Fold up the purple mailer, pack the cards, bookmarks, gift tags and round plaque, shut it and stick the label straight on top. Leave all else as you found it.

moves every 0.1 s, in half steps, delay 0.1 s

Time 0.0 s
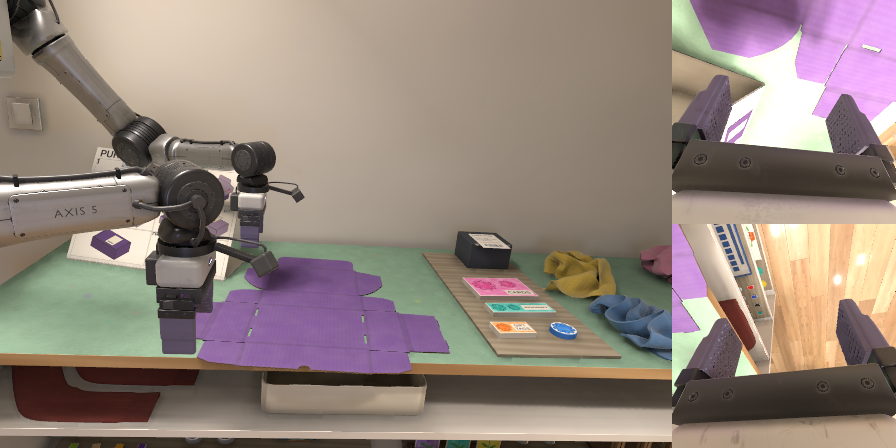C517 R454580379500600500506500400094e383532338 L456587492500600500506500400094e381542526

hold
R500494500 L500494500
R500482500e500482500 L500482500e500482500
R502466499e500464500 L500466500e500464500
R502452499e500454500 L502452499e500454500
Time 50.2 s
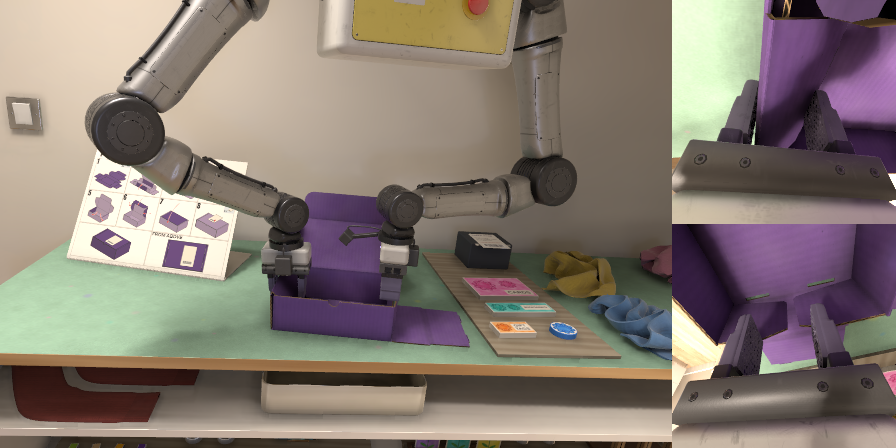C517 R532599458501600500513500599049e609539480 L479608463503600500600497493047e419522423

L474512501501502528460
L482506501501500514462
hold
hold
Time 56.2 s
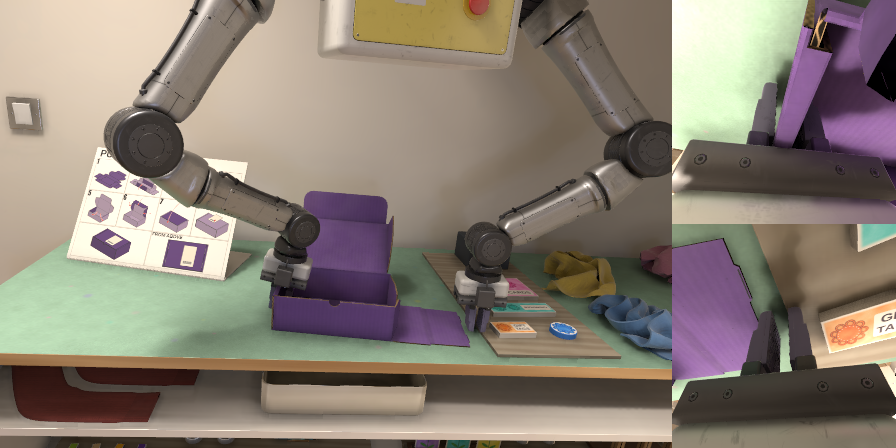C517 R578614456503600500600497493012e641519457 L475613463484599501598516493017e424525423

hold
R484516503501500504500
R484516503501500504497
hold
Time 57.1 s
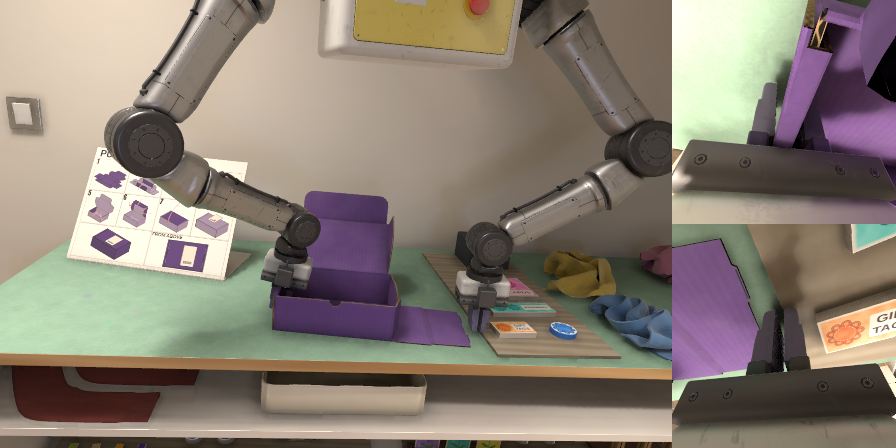C517 R578614456503600500600497493005e641519457 L475613463484599501598516493017e424525423

R488496502
R492484501
R500484500
R500496500 L496504501
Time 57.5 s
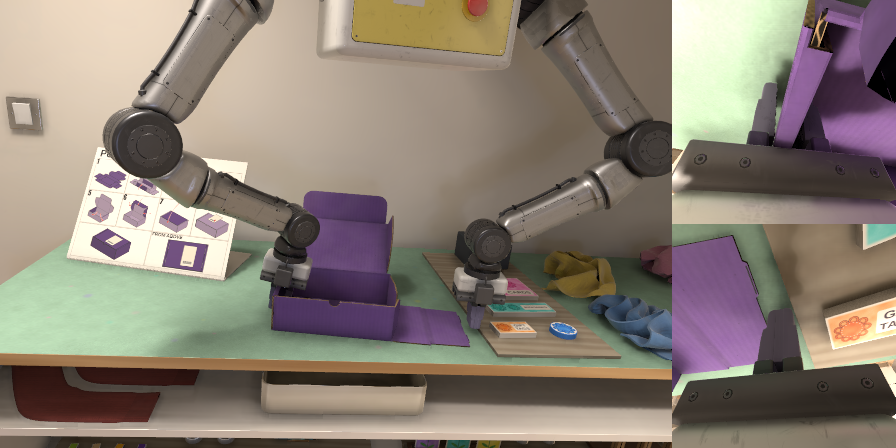C517 R577612456501600500600499493000e642519458 L475613463484599501599516494017e424526423

R490508502 L490504502
R484516503 L486506501
R488520502 L482506501
R496520501 L484506501
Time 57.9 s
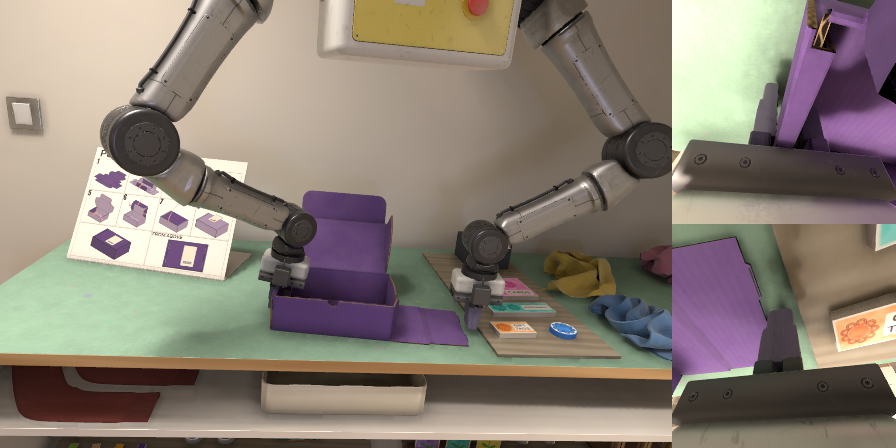C517 R575614456500600500600500493000e641519458 L474613463486599501599514494015e423525423

R500512500 L490506502499502508500
hold
R498502500 L492506499
hold
hold
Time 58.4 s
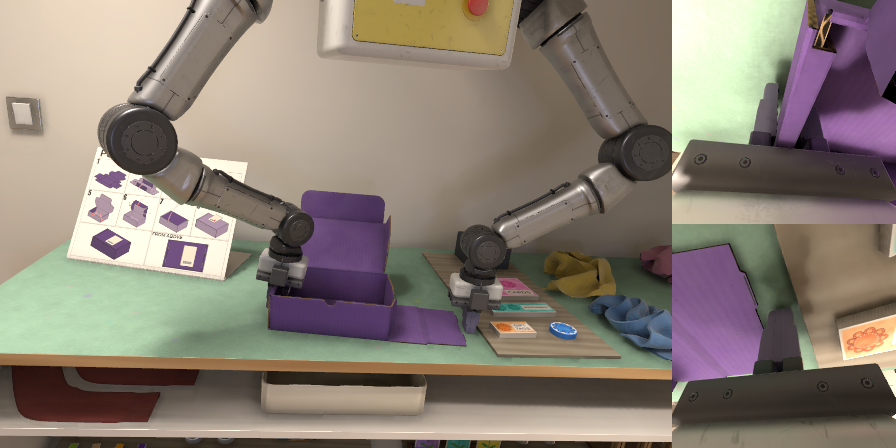C517 R575616456500600500600500493000e639521458 L473613463487599501599513493015e422524423

R494502501
R490502502
R486502501
R486502501
R490502500
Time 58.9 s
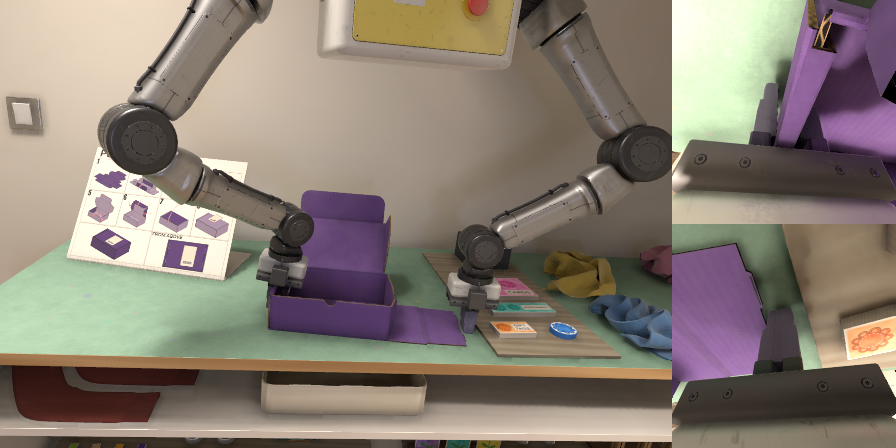C517 R574616457501600500600499493000e639521458 L473613463487599501599513493015e422524423

R492500499
R494492499
R496486501500500502500
R494480501502500510500e518488509
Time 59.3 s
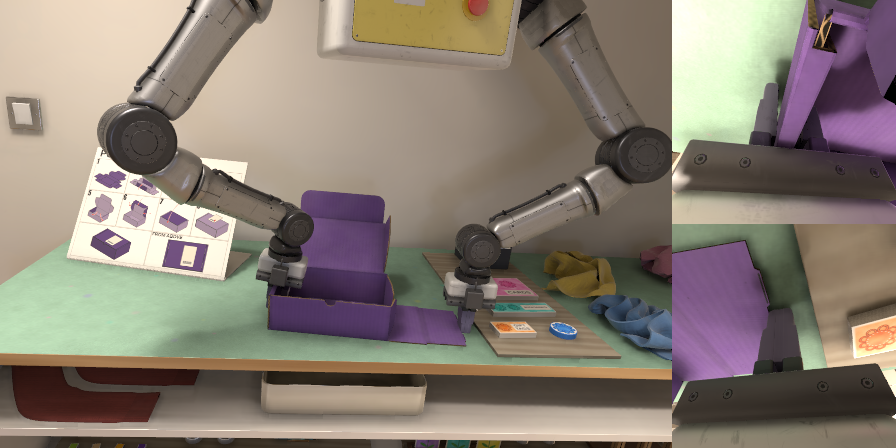C517 R572616457501600500600499493000e638522457 L473613463487599501599513493015e422524423

R492476501501500518500
R488470500501500526500
R482468501502500532500
R474466501503500536500
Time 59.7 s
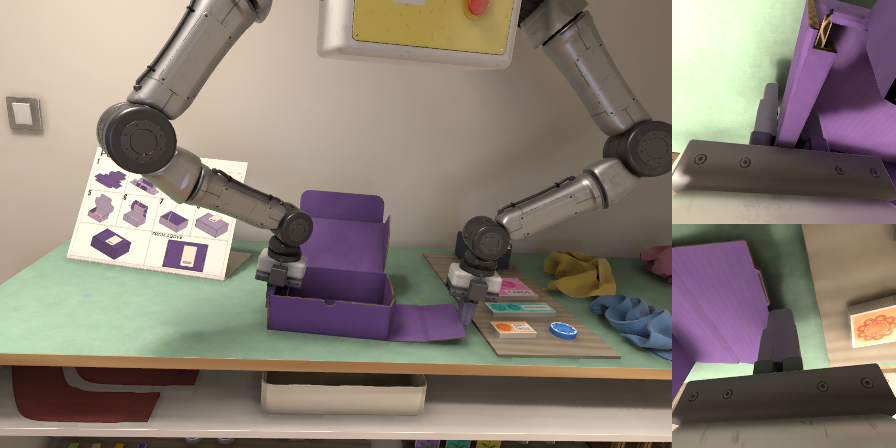C517 R571612457492600500599508493000e643518459 L473613463487599501599513493015e422524423

R470468502503500540500
R472478501503500540500
R478492502503500540514
R486510503503500540500
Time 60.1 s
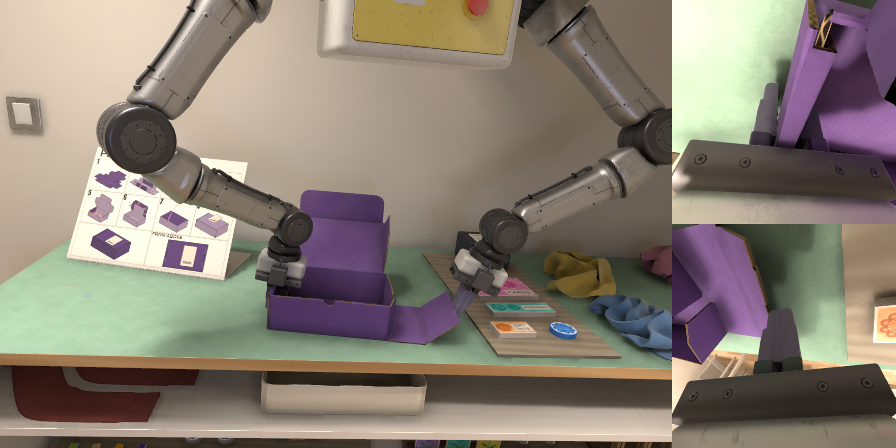C517 R567604457463593503593537494000e649512460 L473613463487599501599513493015e421524423

R490522502503500536528
R492526499501500526500
R492518499501500518532
R480506502500500512500
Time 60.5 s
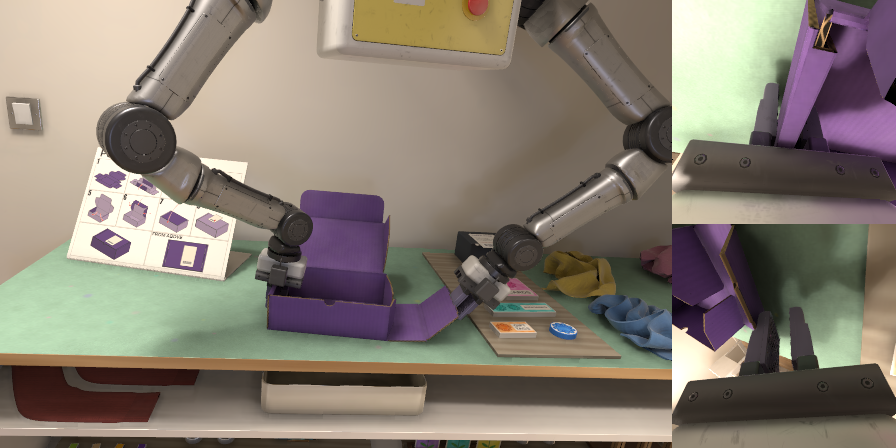C517 R565608457442581504581558494019e649511457 L473613463487599501599513493015e422524423

R466494502500500510528
R452488503502500510500
R448484504501500508524
R446478504
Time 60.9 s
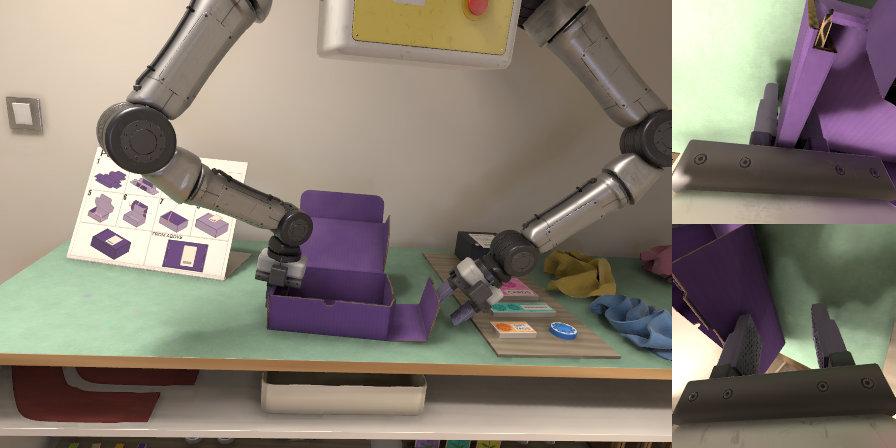C517 R559607457435576505575565495055e646514456 L473613463487599501599513493015e422524423

R444474504500500502512e485520519
R440476503e479524520
R438480503500500498500e472528515
R440488503499500494500e467530510
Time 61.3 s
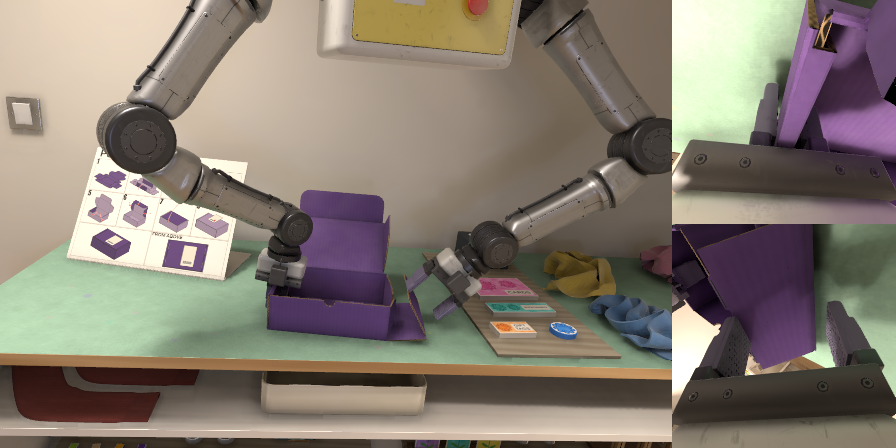C517 R549603458433574505574567495075e643518458 L473613463487599501599513493015e422524423

R444492504499500492490
R448492504498500490500
R450492503500500488481
R454496503499500484500
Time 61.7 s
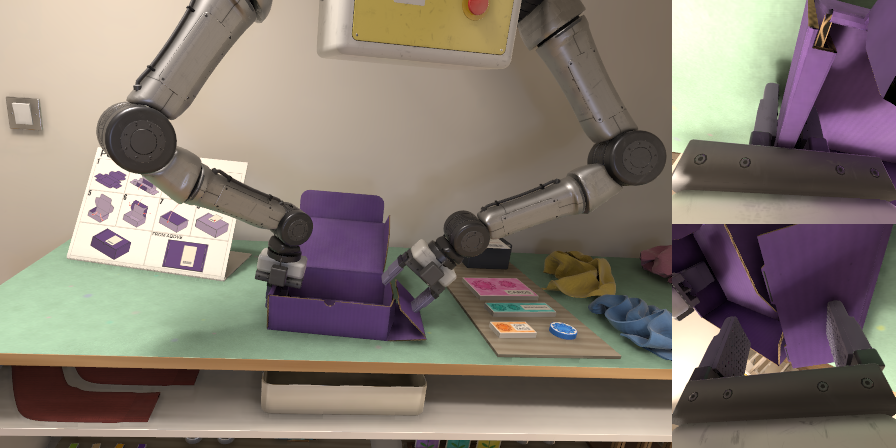C517 R535600459438578504578562495076e635524460 L473613463487599501599513493015e422524423

R462502503498500480480
R478510504497500474500
R494516501498500466495
R500520500497500462500e455522498
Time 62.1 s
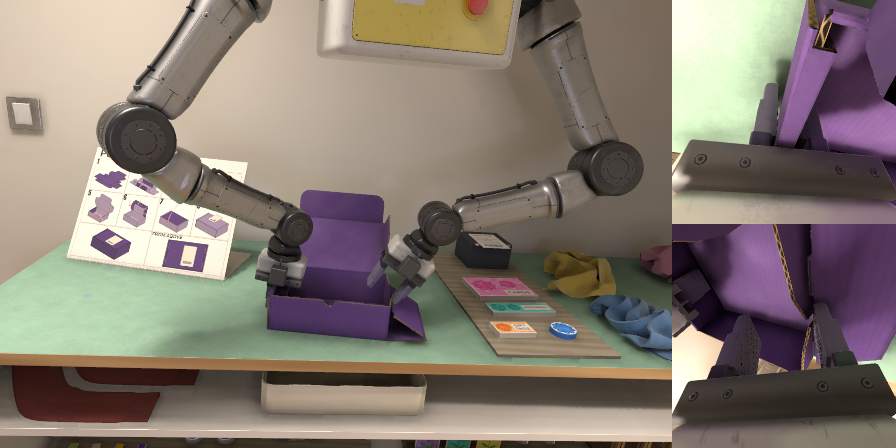C517 R528600460451587503587550494053e626530460 L473613463487599501599513493015e422524423

R502522500497500462496
R504526499498500458500
R506530499497500454492
R512532500495500452500
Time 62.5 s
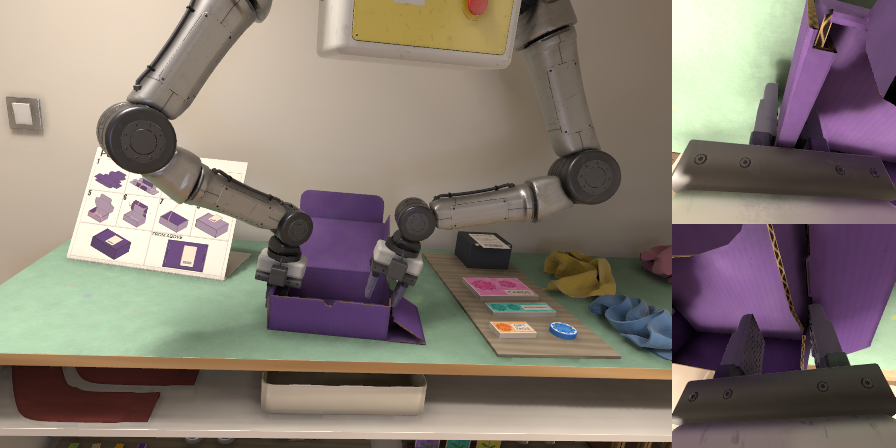C517 R527604460473596502596527493045e616534459 L473613463487599501599513493015e422524423

R518530499496500454483
R528524499498500458500e455512500
R528514497498500468472e472508503
R518508499499500482500
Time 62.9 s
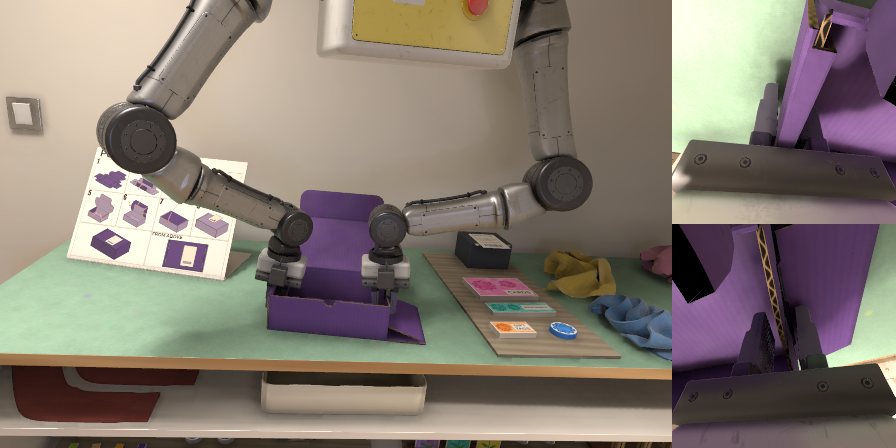C517 R530610459507600499600493493024e604537457 L473613463487599501599513493015e422524423

hold
hold
hold
hold
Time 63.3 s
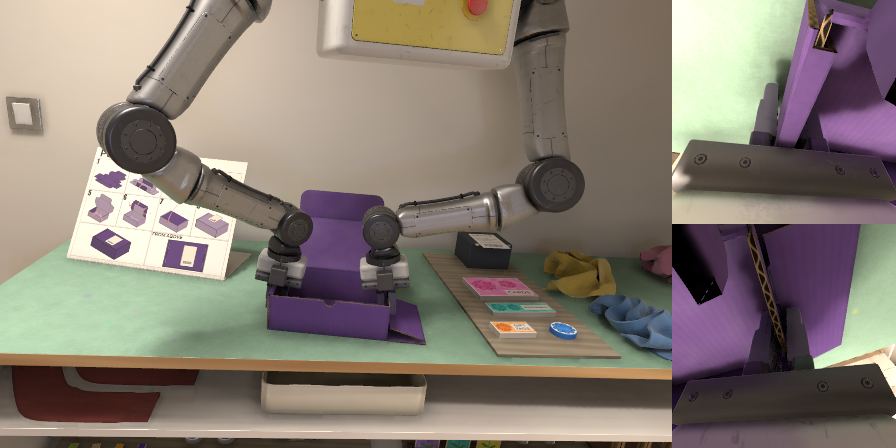C517 R532610459518598499598482493009e601538457 L473613463487599501599513493015e422524423

hold
hold
R508506499500500500511
hold
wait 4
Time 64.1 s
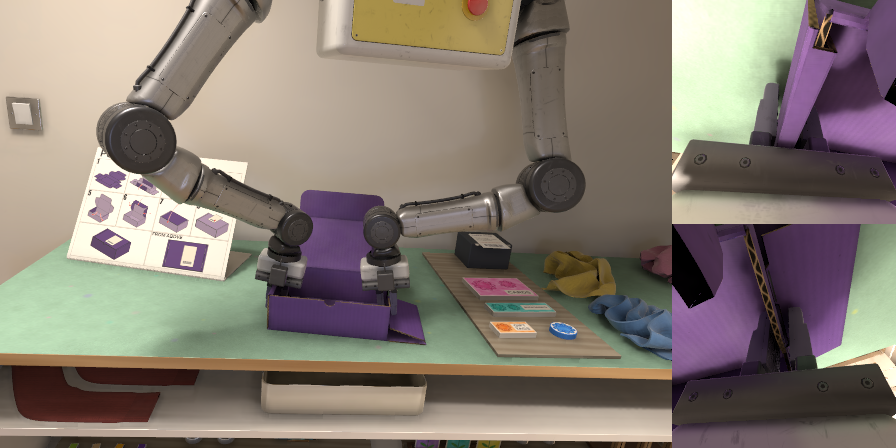C517 R533610459518598499598482493017e602538457 L473613463487599501599513493015e422524423

R500500500500500502513
R502492500500500510500
R504482499501500516517
R510476498501500516500
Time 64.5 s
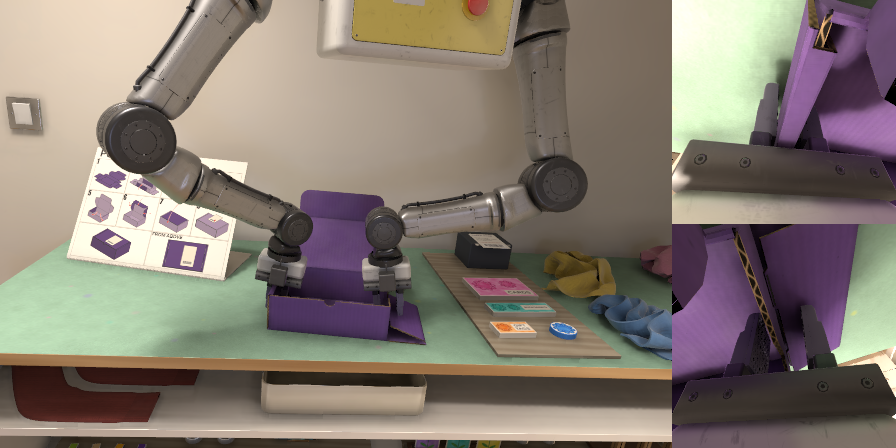C517 R533611459516599499598484493033e603538457 L473613463487599501599513493015e422524423

R514474497501500514514
R516472499501500514500
R516470499502500512505
R516468499501500508500
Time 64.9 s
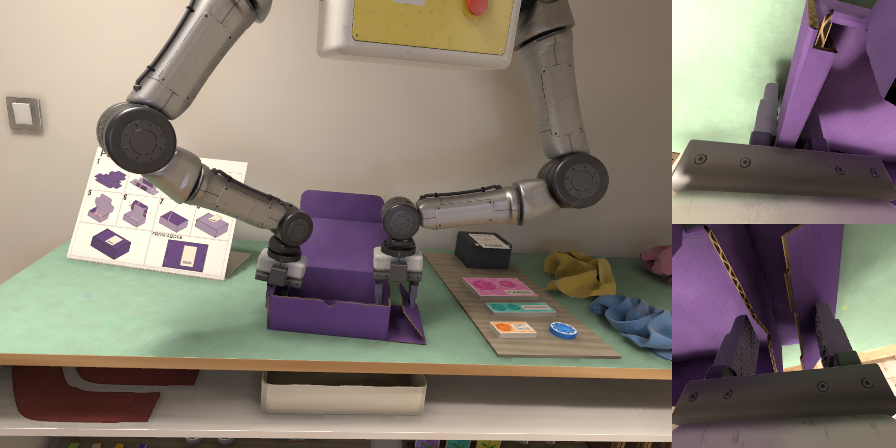C517 R536604459504600500600496493056e612535457 L473613463487599501599513493015e422524423

R516466497
R516464499e525490503
R522464500
R538470499
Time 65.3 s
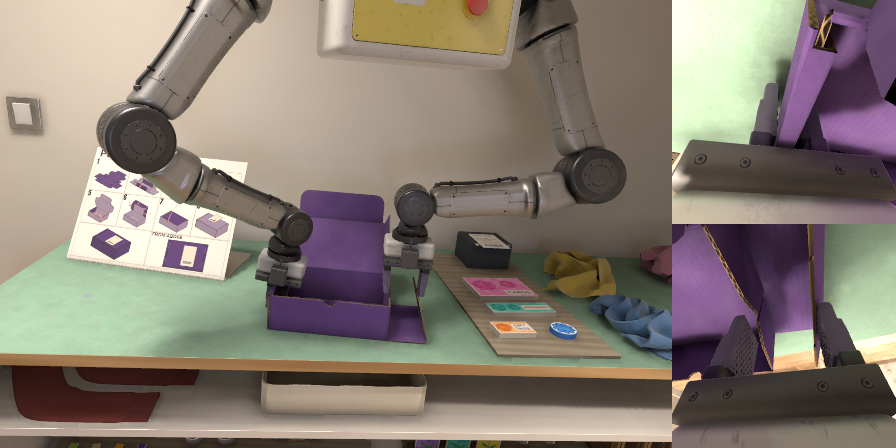C517 R539597459500600500600500493060e619532456 L473613463487599501599513493015e422524423

R550478495500500500496
R554490496
R544498498
R526500497
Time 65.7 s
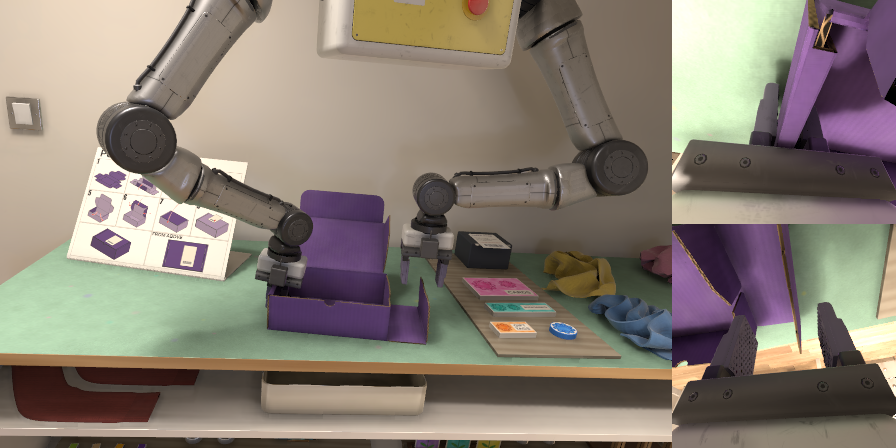C517 R547592458500600500600500493060e628528457 L473613463487599501599513493015e422524423

R508500499
hold
hold
hold
hold
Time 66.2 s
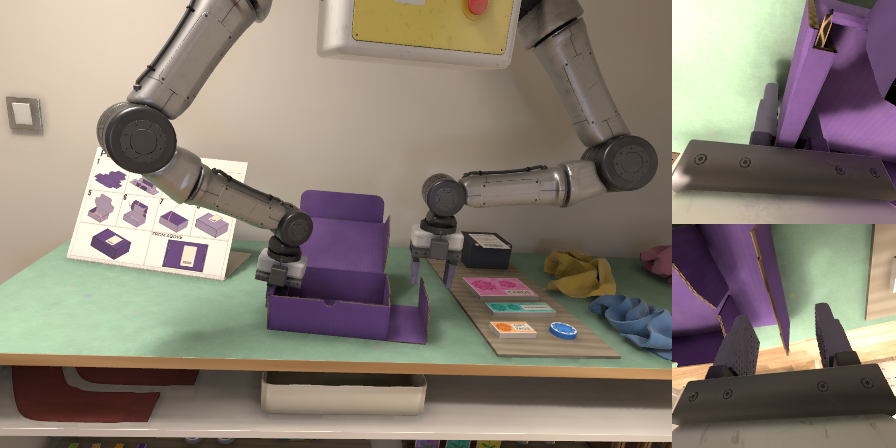C517 R552592458500600500600500493056e631526457 L473613463487599501599513493015e422524423

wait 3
R498500498
hold
hold
R502500500
R502500500500500500468
R498514500500500498500
